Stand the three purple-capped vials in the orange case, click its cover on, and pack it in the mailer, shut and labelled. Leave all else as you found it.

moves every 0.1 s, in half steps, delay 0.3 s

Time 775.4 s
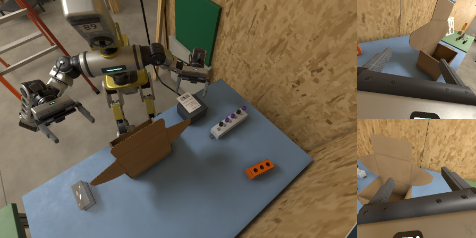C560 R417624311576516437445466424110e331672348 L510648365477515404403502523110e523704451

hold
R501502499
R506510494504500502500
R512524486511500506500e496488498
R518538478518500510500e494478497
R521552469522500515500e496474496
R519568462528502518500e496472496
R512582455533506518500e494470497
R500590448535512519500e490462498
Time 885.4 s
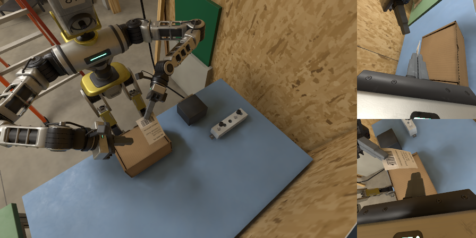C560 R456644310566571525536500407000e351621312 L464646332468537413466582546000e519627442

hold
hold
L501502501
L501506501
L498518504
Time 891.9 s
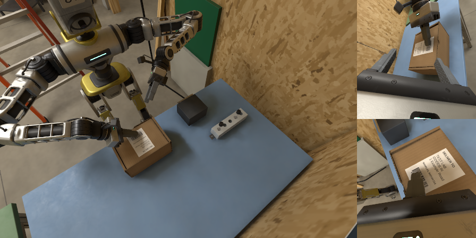C560 R452671330567570525535499406000e344630312 L466645355469536412466582546090e518628467

R447418470500500500540
R433422464500500500537
R429430463500500500540e441478520
R441444467500500500518
R458460476
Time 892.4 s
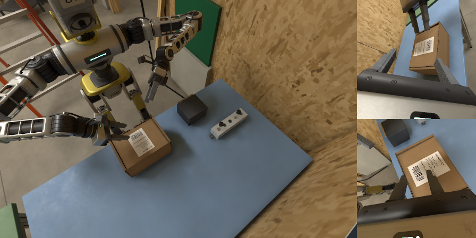C560 R444655325567571524534500406060e337626314 L466645355469536412466582546090e518628467

R478480488
R493494496
hold
hold
hold
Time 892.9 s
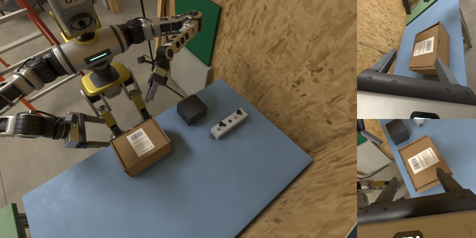C560 R432644319567571524534500406090e326623318 L466645355469536412466582546090e518629467

hold
hold
hold
hold
hold
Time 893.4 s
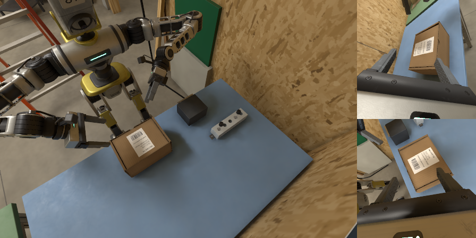C560 R432644319566571524534500406090e326622318 L466645355469536412466582546090e518629467

hold
hold
hold
hold
hold
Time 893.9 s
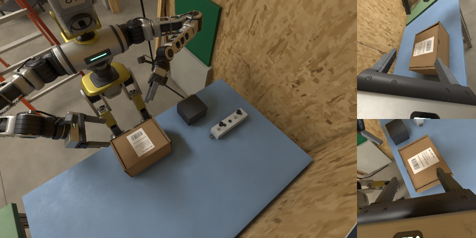C560 R432644319566571524534500406090e326622318 L466645355469536412466582546090e518629467

done
